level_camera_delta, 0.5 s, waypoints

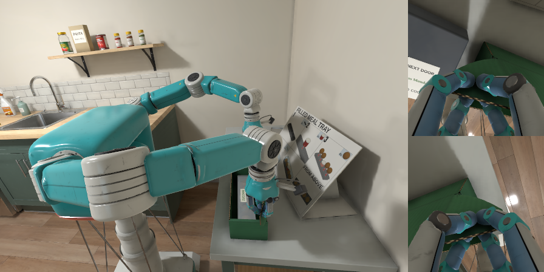R 114 427 412, 5 100 8, -97 7 -23, 1, tips 0 -8 122, 9 0 124, 0 7 123, -8 0 123. L 165 428 750, 2 100 -10, 87 -7 -50, 4, tips 0 10 122, 11 0 124, 0 -8 122, -8 0 123. Base. Camera 584, -4 42 91, 99 11 0

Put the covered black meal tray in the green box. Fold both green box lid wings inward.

R482499520500569499499t500523482i462500463m500465466r536500466 L477500485500431500496t500476482i462500466m500533470r534500468 B500500500
